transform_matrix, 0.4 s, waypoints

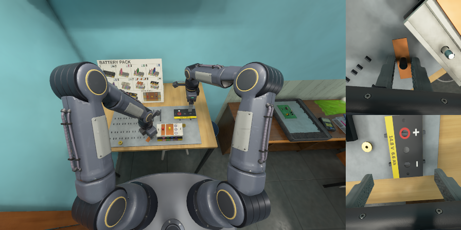R 568 -116 139, 0 0 -100, 100 1 0, 94. L 412 127 27, 0 0 -100, -73 -68 0, 24. Base. Camera 47 -2 742, 58 -2 -81, -3 -100 0
right matrix: -0.013 1.000 0.000 0.568 1.000 0.013 0.000 -0.116 0.000 0.000 -1.000 0.139; gripper: 0.094
left matrix: 0.679 -0.734 -0.002 0.412 -0.734 -0.679 0.001 0.127 -0.002 0.000 -1.000 0.027; gripper: 0.024
base: 0.000 0.000 0.000

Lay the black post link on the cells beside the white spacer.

left matrix: 0.679 -0.734 -0.001 0.412 -0.734 -0.679 0.001 0.127 -0.001 -0.001 -1.000 0.028; gripper: 0.000
